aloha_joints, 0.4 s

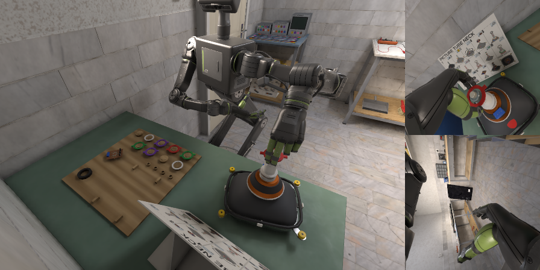R joints 40 -9 -90 95 -65 48 -119, 14 257 173, -94 11 34, -12 80 -59, 96, tips 15 -12 123, 21 106 124, 4 106 125, -13 107 122, -28 104 102. L joints 100 105 -78 104 79 -75 21, 355 585 263, 2 1 -100, -93 -38 -2, 50, tips 16 -12 125, 24 -78 126, 6 -77 125, -10 -42 59, -22 -41 53. Torso joints 379. Base. Camera 753 774 650, -47 -63 -62, -79 62 -3
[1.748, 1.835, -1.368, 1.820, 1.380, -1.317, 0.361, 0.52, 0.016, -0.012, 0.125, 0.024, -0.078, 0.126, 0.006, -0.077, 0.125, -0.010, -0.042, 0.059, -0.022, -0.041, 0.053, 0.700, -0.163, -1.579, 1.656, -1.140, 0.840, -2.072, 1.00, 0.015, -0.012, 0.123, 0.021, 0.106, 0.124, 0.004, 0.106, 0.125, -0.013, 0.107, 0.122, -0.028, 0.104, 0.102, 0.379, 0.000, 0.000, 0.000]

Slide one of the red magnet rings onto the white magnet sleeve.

[1.730, 1.853, -1.400, 1.832, 1.376, -1.265, 0.364, 0.37, 0.015, -0.020, 0.124, 0.024, -0.075, 0.125, 0.006, -0.074, 0.125, -0.010, -0.042, 0.059, -0.021, -0.041, 0.053, 0.700, -0.163, -1.579, 1.656, -1.140, 0.840, -2.072, 1.00, 0.015, -0.012, 0.123, 0.021, 0.106, 0.124, 0.004, 0.106, 0.125, -0.013, 0.107, 0.122, -0.028, 0.104, 0.102, 0.379, 0.000, 0.000, 0.000]
